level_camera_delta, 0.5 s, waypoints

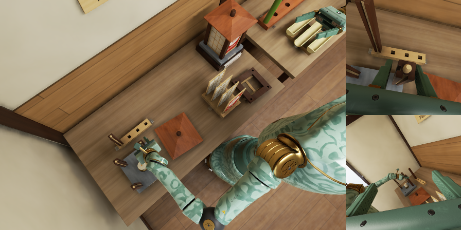R 512 647 544, -95 7 -30, -26 35 90, 110. L -150 1023 171, -44 71 56, 79 0 62, 44. Base. Camera 1215, 1 96 29, 100 -1 0

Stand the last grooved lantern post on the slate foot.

L528449470 B500500500
